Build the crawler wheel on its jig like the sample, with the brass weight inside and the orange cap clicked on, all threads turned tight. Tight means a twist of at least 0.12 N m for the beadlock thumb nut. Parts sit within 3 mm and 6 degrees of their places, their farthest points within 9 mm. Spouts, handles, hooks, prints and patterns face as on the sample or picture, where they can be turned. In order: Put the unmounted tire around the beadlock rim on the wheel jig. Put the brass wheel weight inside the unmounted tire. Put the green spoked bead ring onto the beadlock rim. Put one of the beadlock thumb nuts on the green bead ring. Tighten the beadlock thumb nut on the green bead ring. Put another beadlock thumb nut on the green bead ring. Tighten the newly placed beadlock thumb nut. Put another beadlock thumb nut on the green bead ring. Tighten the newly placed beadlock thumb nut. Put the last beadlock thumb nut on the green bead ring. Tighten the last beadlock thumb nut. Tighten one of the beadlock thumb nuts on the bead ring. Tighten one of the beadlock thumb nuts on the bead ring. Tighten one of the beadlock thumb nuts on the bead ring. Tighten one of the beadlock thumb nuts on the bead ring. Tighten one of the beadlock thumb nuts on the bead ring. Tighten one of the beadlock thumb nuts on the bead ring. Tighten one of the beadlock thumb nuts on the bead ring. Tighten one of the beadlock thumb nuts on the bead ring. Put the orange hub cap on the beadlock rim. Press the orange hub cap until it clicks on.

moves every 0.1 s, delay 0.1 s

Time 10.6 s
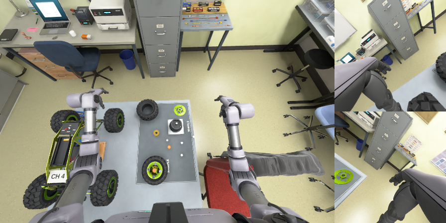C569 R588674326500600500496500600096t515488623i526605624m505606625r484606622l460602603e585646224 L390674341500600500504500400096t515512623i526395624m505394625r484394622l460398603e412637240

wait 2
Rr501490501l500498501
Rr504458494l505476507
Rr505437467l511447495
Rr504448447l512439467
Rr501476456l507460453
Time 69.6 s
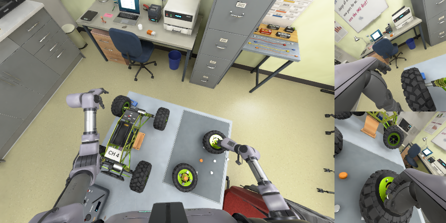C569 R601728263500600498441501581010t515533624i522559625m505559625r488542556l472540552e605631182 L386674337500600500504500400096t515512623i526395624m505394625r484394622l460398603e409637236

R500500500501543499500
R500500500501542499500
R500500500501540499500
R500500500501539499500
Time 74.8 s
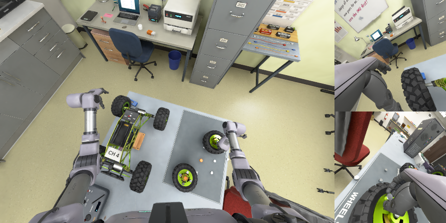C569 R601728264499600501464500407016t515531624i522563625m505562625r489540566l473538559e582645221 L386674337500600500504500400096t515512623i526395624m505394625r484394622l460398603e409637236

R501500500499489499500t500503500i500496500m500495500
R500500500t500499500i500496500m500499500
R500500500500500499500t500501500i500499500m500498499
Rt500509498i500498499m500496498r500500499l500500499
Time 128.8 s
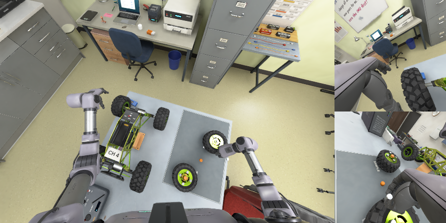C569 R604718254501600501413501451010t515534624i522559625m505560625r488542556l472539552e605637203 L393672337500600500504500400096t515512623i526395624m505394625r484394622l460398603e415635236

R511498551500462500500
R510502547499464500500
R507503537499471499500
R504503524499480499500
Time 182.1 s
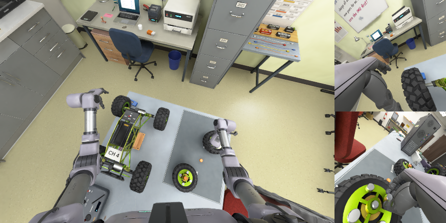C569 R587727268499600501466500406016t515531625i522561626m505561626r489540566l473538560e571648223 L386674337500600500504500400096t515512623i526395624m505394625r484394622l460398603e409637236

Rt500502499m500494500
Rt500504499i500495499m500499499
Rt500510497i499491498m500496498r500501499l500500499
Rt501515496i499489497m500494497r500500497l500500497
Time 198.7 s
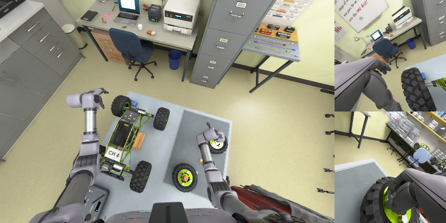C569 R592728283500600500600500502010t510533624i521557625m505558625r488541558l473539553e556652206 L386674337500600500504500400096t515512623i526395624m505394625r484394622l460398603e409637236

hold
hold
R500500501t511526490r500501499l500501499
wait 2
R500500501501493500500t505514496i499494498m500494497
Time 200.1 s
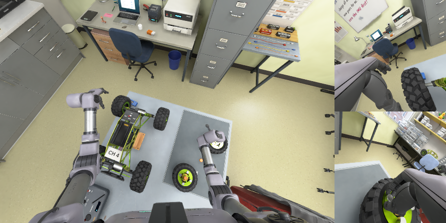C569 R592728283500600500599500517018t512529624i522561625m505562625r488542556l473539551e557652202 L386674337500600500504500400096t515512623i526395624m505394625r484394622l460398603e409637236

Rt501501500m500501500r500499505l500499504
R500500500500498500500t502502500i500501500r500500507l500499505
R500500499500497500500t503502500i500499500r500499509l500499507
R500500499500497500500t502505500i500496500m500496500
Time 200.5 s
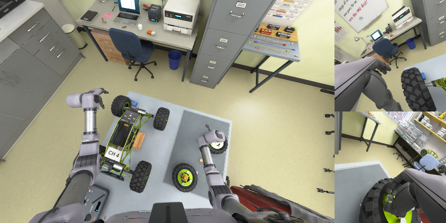C569 R592728283500600500598500518020t513528624i522564625m505564625r489541561l473538556e557652202 L386674337500600500504500400096t515512623i526395624m505394625r484394622l460398603e409637236

Rm500495500
Ri500495500m500495500
Rt500498500i500495500m500495500
Rt501500500i500499500m500499500
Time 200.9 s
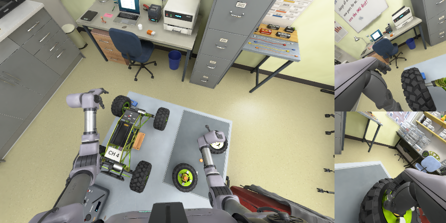C569 R592728283500600500598500520014t514531624i522560626m505560625r489540566l473538560e557651201 L386674337500600500504500400096t515512623i526395624m505394625r484394622l460398603e409637236

Rt501510497i500496498m500496498r500500499l500500499
Rt502521494i499493497m500493496r500500497l500500497
R500500500500502500500t503526491i499489496m500490495
R500500500500511500500i499489496m500490495r500500497
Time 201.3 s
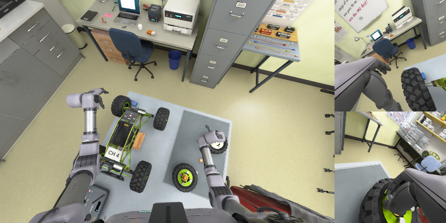C569 R592728283500600500598500520011t515533624i521559625m505559625r489540564l473538558e557652201 L386674337500600500504500400096t515512623i526395624m505394625r484394622l460398603e409637236

R501500500500521500500i499488496m500489495r500500497l500500498
R501500500500531500500l500500498
R501500500500537500500t502516494i499493497m500492496r500500497l500500498
R501500500499537500500r500500497l500500498
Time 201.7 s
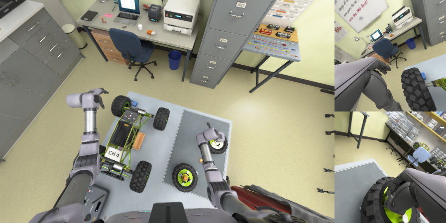C569 R593728283500600501599500487010t513533624i521557625m505559625r489540561l473538555e556651211 L386674337500600500504500400096t515512623i526395624m505394625r484394622l460398603e409637236

R501500500499530500500t506519493m500489495l500501498
R500499500499517500500t508522493i499493498m500487495r500501497l500501498
R500499500t509524492i499493498m500486494l500501498
R500499500500501500500t510523491i499492497l500501498
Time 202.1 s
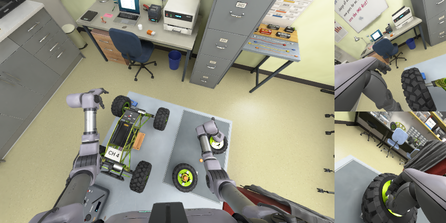C569 R593728283500600500589500455009t510534623i521556624m505560625r488541558l473538553e556651219 L386674337500600500504500400096t515512623i526395624m505394625r484394622l460398603e409637236

Rm500486493r500501499
Rl500501499
R500500499500499500500t508518494i499494498m500489495
R500500499500494500500t503506499i500498500m500496499
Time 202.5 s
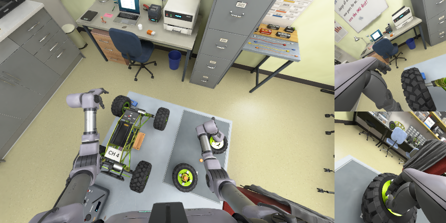C569 R593728283500600500589500454009t511534623i521556624m505560625r488542556l472540551e556651219 L386674337500600500504500400096t515512623i526395624m505394625r484394622l460398603e409637236

R499499499500489500500t499500500i500501500m500501500r500499500l500499501
R499500498500491500500t500499500
Ri500501500m500501500
Rt501500500i500501500m500501500
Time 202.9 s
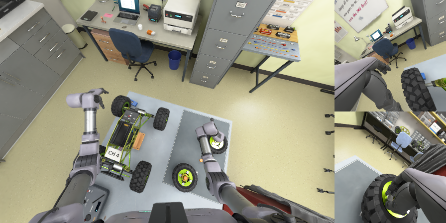C569 R593728283500600501594500465013t510531624i521557625m505562626r488541556l473539552e555651216 L386674337500600500504500400096t515512623i526395624m505394625r484394622l460398603e409637236

R499500499t501498500i500503500m500503500
Rt500496500i500504500m500504500
Rt500497499i500504499
R500500500500499500500t500500499i500502500m500500499
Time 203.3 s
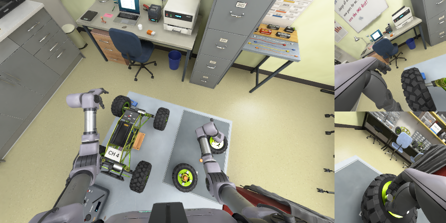C569 R592728282500600500593500464020t510528624i522561625m505565626r488541556l473539552e555651216 L386674337500600500504500400096t515512623i526395624m505394625r484394622l460398603e409637236

R500496500500494500500t502498500i500504500m500502500r500499504l500499502
R500492500500487500500t503498501i500504501m500502500r500499505l500499505
R498488496500479500500t503498501m500502500r500499506
R497488491500472500500t503499501r500500506l500500505
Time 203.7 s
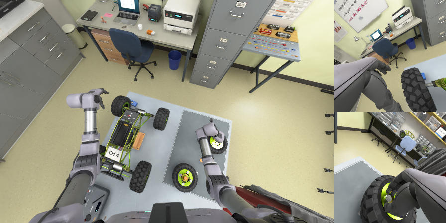C569 R592725282500600500598500481025t513527624i522566625m505567626r489540561l473538556e555652210 L386674337500600500504500400096t515512623i526395624m505394625r484394622l460398603e409637236

R493492482500468500500t502500500i500501500l500500503
R490497475500467500500r500500503
R488500473500467500500
R489503475501468500500r500500501l500500501
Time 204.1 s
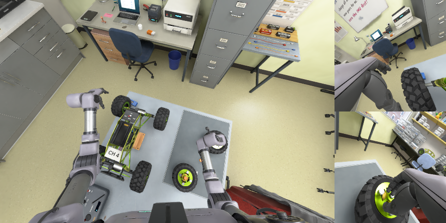C569 R588723273500600499597500526025t515527624i522566625m505567625r489540565l473538559e555650189 L386674337500600500504500400096t515512623i526395624m505394625r484394622l460398603e409637236

R493507483501470500500
R497512491500474501500t500501500i500499500m500498500
R499512498500480501500t500504500i500495500m500495500
R500510500501486500500m500495500
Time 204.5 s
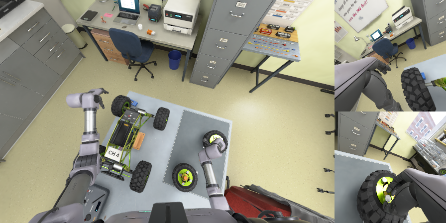C569 R587727269500600500581500559022t515528624i522565625m505565625r489540566l473538560e558647179 L386674337500600500504500400096t515512623i526395624m505394625r484394622l460398603e409637236

R500505500501493500500t500504500i500495500m500495500
Rt500504500i500495500m500496500
Ri500495500m500501500
Rt500499500i499495500m500502500
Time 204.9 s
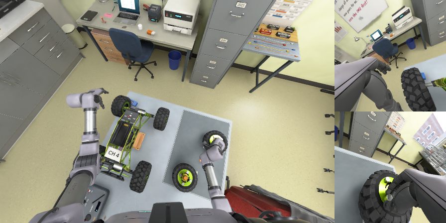C569 R587728269500600501576499565013t515531624i522560626m505560625r489540566l473538560e559647178 L386674337500600500504500400096t515512623i526395624m505394625r484394622l460398603e409637236

R500501500500502501500t501506498i500497499m500497499
R500501500500511501500t502515495i499493497m500493498r500500497l500500497
R500501500499522500500t503524491i499489495m500489495
R499501501499532500500t502521493i499490496m500491496r500500497
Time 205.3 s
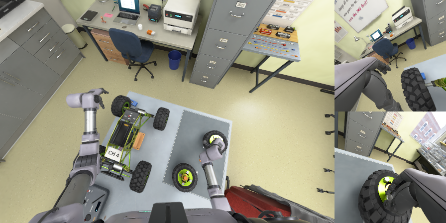C569 R593726268500600500585500552010t515533624i521558625m505559625r489540564l473538557e563646180 L393672337500600500504500400096t515512623i526395624m505394625r484394622l460398603e415635236

R500501501500537500500t502517494i499492497r500500497l500500498
R500500500500535500500t503516495i499493498r500500497l500500498
R500500500499529500500t506519493i499494497m500489495l500500498
R500500500499518500500t507521492i499492497m500487494r500501497l500500498
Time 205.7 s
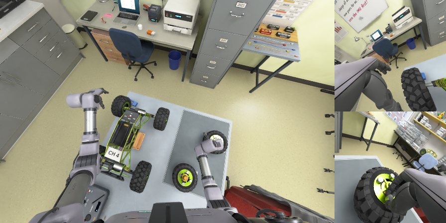C569 R587728269500600501600500509010t512533623i521556625m505560625r489540560l473538555e552651191 L386674337500600500504500400096t515512623i526395624m505394625r484394622l460398603e409637236

R499500500t507522492l500501498
Rt508522492r500501497l500501498
Rm500486494l500501498
R499500500500499500500t506517495i500494498m500490496
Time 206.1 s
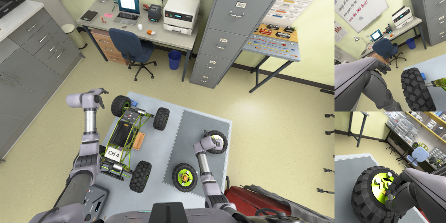C569 R593726269500600500600500502009t512534623i521556624m505560625r488541557l473539553e558649192 L393672337500600500504500400096t515512623i526395624m505394625r484394622l460398603e415635236

R499500500500492500500t502506498i500498499m500496498r500500501l500500501
R499500500500486501500t499500500i500500499m500499500
R500501499500488501500t500499500i500501500m500500499
Rm500500499
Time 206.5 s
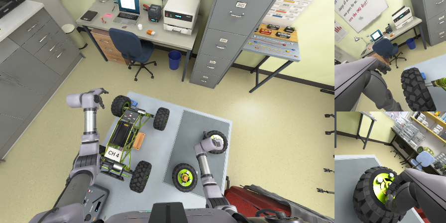C569 R593726269500600500599500516013t511532624i521558624m505561625r488541558l473539554e559648189 L393672337500600500504500400096t515512623i526395624m505394625r484394622l460398603e415635236

Rt501500500i500501500m500501500
Rt501498500i500502500m500503501
Ri500503500
R500500500m500502500
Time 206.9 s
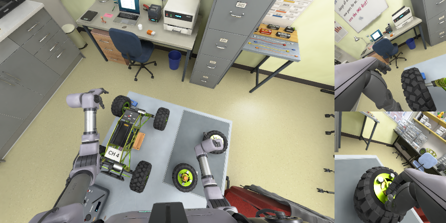C569 R587728269499600500599500517016t512531624i522560625m505564626r488541558l473539554e553650189 L386674337500600500504500400096t515512623i526395624m505394625r484394622l460398603e409637236

Ri500501500m500500499
Rt501500500i500502500r500499503l500499502
R500500499500498500500t502500500i500502500r500499505l500499504
R500500498500497500500t503501501i500500501m500499501r500499507l500499506
R500500498500497500500t502504501i500497501m500496501
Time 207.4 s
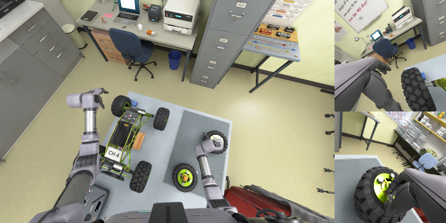C569 R587728269499600500598501519018t514530624i522563625m505564625r489540563l473538557e553650188 L386674337500600500504500400096t515512623i526395624m505394625r484394622l460398603e409637236

Rr500500503l500500502
Rt500506500i499494500m500494500
Rt500502499i500498499m500498499
R500500500t501511496i500494497m500495497r500500499l500500499
Rt503520492i499490496m500491495r500500497l500500497
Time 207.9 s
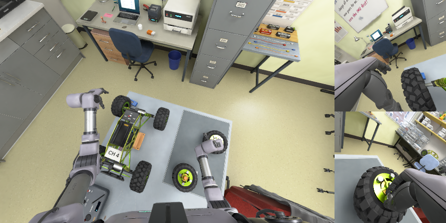C569 R587728269500600500598500520013t514533625i522560626m505561626r489540566l473538560e553650188 L386674337500600500504500400096t515512623i526395624m505394625r484394622l460398603e409637236

Rt503526489i499487495m500488494
R500499500500502500500t503524491r500500497
R501499501500511500500r500500497l500500498
R501499501500521500500l500500498
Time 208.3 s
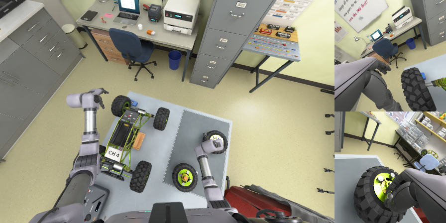C569 R587728269499600500598501518009t515535624i522559625m505559625r489540562l473538557e553650189 L386674337500600500504500400096t515512623i526395624m505394625r484394622l460398603e409637236

R501499501500532500500r500500497l500500498
R501499501500538499500r500501497l500500498
R501499500499535500500
R501499500499528500500t508524491r500501498l500501498
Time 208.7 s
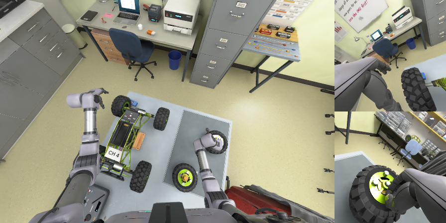C569 R587728269500600501596500473009t510535624i521557625m505560625r488541559l473538554e552652201 L386674337500600500504500400096t515512623i526395624m505394625r484394622l460398603e409637236

R501499499499518500500
Rt511524491i499491497r500501498l500501498
hold
hold
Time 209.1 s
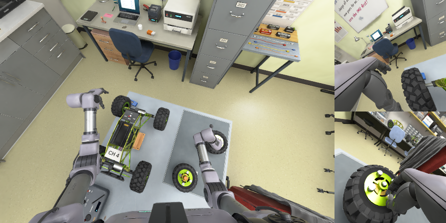C569 R587728269500600500589500454009t510535624i521557625m505560625r488542557l473539552e552652205 L386674337500600500504500400096t515512623i526395624m505394625r484394622l460398603e409637236

R500499499500493500500t505513496i500495498m500494497
R500499498500488500500t498500500i500499500m500500501r500499501l500500501
R500499498500490500500i500500499m500501500
Rt499500500m500501500
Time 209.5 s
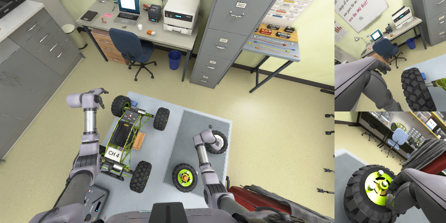C569 R587728269500600500593500463012t510533624i521558625m505561626r488542556l473539552e552652202 L386674337500600500504500400096t515512623i526395624m505394625r484394622l460398603e409637236

Rt500500499i500501499m500501499
R499500499t500499499i500501500m500501499
Rt500496499i500504500m500504499
Ri500504500m500504500
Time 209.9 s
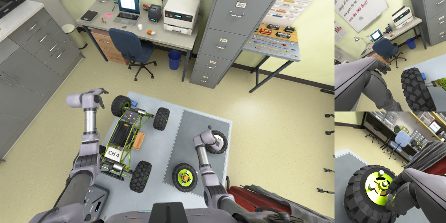C569 R587728269500600500594500465014t509532624i522560625m505563625r488541557l473539552e552652202 L386674337500600500504500400096t515512623i526395624m505394625r484394622l460398603e409637236

R500499499500499500500t500498500m500502500
R500496500500494500500t502497501i500504501m500503501r500500503l500499502
R501492500500487500500t504497501m500501501r500499505l500499504
R503489499500479500500t504498501r500499506l500499505
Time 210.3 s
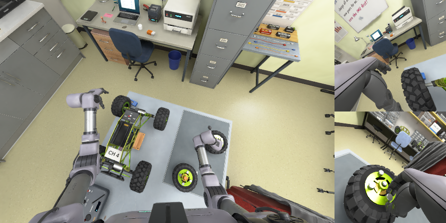C569 R587727269500600500595500470023t510528624i522565625m505567625r488541558l473538553e551651199 L386674337500600500504500400096t515512623i526395624m505394625r484394622l460398603e409637236

R508488496500473500500t503499500i500501500r500499506l500499505
R517491493500469500500t502500500
R525496490501467500500l500500502
R527500489501466500500r500500501
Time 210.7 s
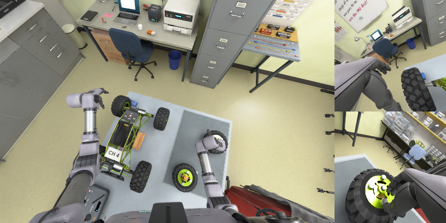C569 R592723267500600500600500508025t514527624i522566625m505567626r489540565l473537559e558649186 L386674337500600500504500400096t515512623i526395624m505394625r484394622l460398603e409637236

R525502489500467500500
R517507493500470500500
R508511497501475500500t500502500i500498500m500497499
R502513499501480501500t500505500i500495500m500494499
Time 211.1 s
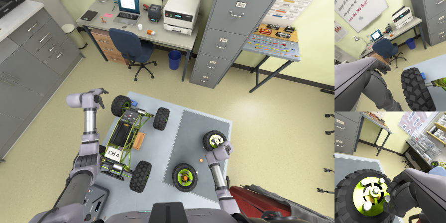C569 R606723263500600500586500551025t515527624i522566625m505567626r489540566l473538560e576643175 L393672337500600500504500400096t515512623i526395624m505394625r484394622l460398603e415635236

R500509500500486501500m500494500
R500505500500493500500t500504500i500495500m500495500
Rt500504500i500495500m500495500
R500501499t500504500i500495500m500495500
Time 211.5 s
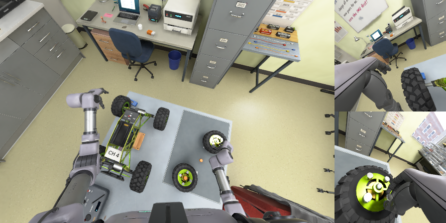C569 R600728264500600500576500564014t515532624i522561625m505561625r489540566l473538560e572644175 L386674337500600500504500400096t515512623i526395624m505394625r484394622l460398603e409637236

R500500499500500500500t501501500i500499500m500499500
R500501499500502500500t501510497i500495498m500496498r500500499l500500499
R500501499500511500500t502519493i499491496m500492495r500500497l500500497
R500501500500521500500t502517494
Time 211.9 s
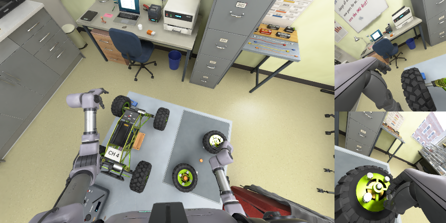C569 R600728263500600500577500564012t515533625i522560626m505560626r489540566l473538559e572644175 L386674337500600500504500400096t515512623i526395624m505394625r484394622l460398603e409637236

R500500501500532500500t502517494i499490497m500491496r500500497
R500500501500537500500r500500497l500500498
R500500501499535500500l500500498
R500500500499529500500t505518494m500490496r500500497l500500498
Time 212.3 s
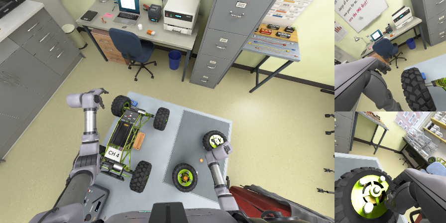C569 R600728264500600501597500523010t512534624i521559625m505559625r489540561l473538556e565648184 L386674337500600500504500400096t515512623i526395624m505394625r484394622l460398603e409637236

R500500500499518500500t507521492i499490496m500489495r500501497l500500498
Rt508524491i499489495m500487494l500501498
R500500499500501500500i499488496r500501498l500501498
Rt508525490i499489496r500501498l500501498
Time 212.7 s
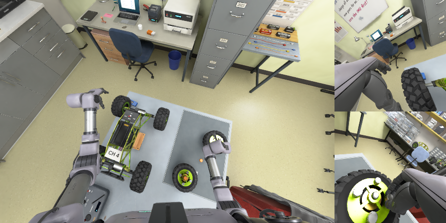C569 R600728264500600500600500502010t512533624i521558625m505559625r488541558l473538553e563649188 L386674337500600500504500400096t515512623i526395624m505394625r484394622l460398603e409637236

hold
R501500500500499500500t506519494i499491497m500490496
R501500500500492500500t502506499i500497499m500496499r500500501
R501500499500486500500t499500500i500501500m500501500l500500501
